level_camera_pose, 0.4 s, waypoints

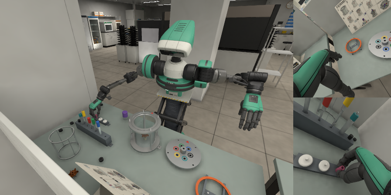R -415 667 850, -5 100 -6, -73 -8 -68, 5, tips 16 36 124, 23 56 125, 7 55 126, -10 41 57, -22 41 52. L 475 440 519, 0 100 0, 46 0 89, 96, tips 15 12 123, 21 -106 124, 4 -106 125, -13 -107 122, -28 -104 102. Base. Camera 703, 0 51 86, 100 1 0
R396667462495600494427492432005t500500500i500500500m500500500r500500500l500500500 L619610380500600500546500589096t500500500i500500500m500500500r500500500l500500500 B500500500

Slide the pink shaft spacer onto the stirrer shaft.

R398659461494600494427492432000t501510497i500495499m500494497r500502499l500501499
